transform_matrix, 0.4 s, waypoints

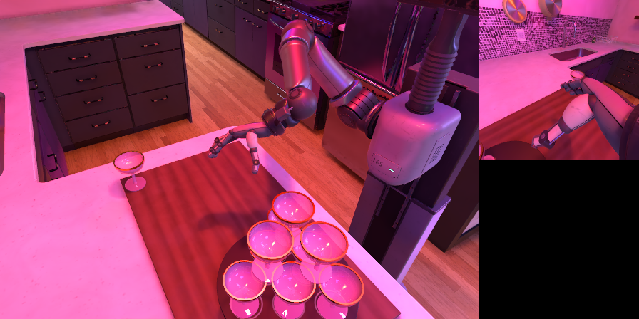R 548 -148 1156, 67 28 -69, 39 -92 0, 81, tips 12 -18 99, 18 94 102, 3 98 101, -11 98 97. Base. Camera 869 309 1623, -47 -62 -63, -80 60 0
matrix: 0.636 0.387 0.667 0.548 0.266 -0.922 0.281 -0.148 0.724 -0.001 -0.690 1.156; gripper: 0.081; thumb: 0.012 -0.018 0.099; index: 0.018 0.094 0.102; middle: 0.003 0.098 0.101; ring: -0.011 0.098 0.097
base: 0.000 0.000 0.000

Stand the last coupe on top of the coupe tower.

matrix: 0.653 0.200 0.730 0.599 0.136 -0.980 0.147 -0.299 0.745 0.003 -0.667 1.119; index: 0.018 0.097 0.099; ring: -0.010 0.098 0.098
